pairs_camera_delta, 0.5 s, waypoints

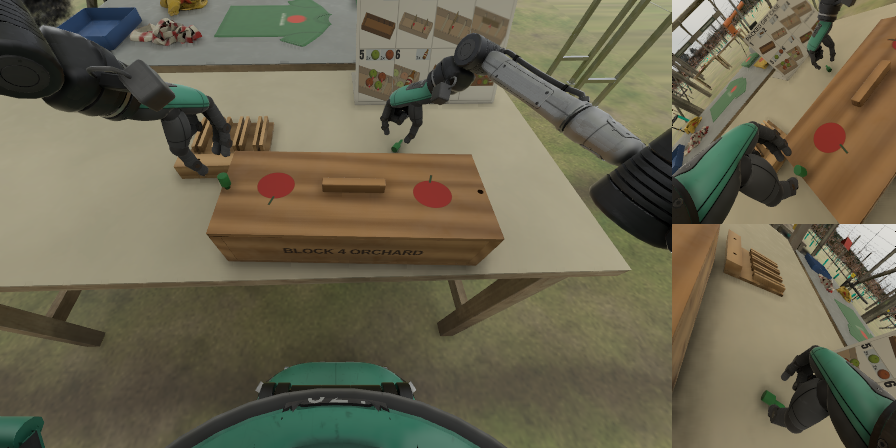R 150 -221 632, 0 55 84, -83 -46 31, 25, tips 15 19 124, 15 74 126, 6 44 74, -10 40 66, -22 39 60. L -195 -104 402, 0 56 83, -35 78 -52, 31, tips 15 -24 124, 24 -70 125, 7 -69 125, -10 -40 66, -21 -39 59. Base. Head 0 49. Camera 453, 0 -55 -83

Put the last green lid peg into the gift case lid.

R: position x=+1 y=+1 z=+1 grip=-1 thumb thumb_x=+0 thumb_y=-1 thumb_z=+0 index index_x=+0 index_y=+0 index_z=+0 middle middle_x=+0 middle_y=+1 middle_z=+0 ring ring_x=+0 ring_y=+0 ring_z=+0 little little_x=+0 little_y=+0 little_z=+0 | L: position x=-1 y=+0 z=+1 grip=+1 thumb thumb_x=+0 thumb_y=+0 thumb_z=+0 index index_x=+0 index_y=+0 index_z=+0 middle middle_x=+0 middle_y=+0 middle_z=+0 ring ring_x=+0 ring_y=+1 ring_z=-1 little little_x=+0 little_y=+0 little_z=+0 | base forward=+0 left=+0 turn_left=+0.0
